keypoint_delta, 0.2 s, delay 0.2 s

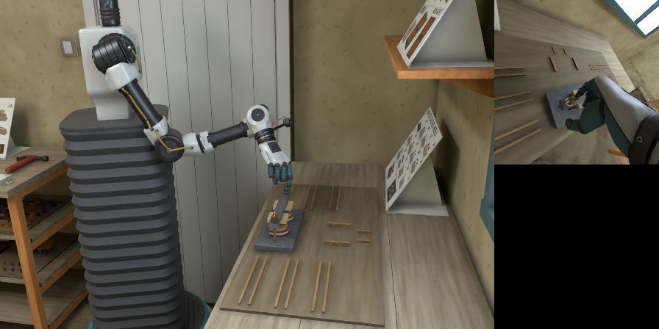R 86 565 1446, 0 100 1, 49 0 -87, 31, tips 15 14 124, 17 78 125, 7 43 74, -10 40 66, -21 39 59. Base. Camera 1486, -1 32 95, 100 4 0

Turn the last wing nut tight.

R479500531493500500508499499t500500500i499503500m500500500l499500500 B500500500
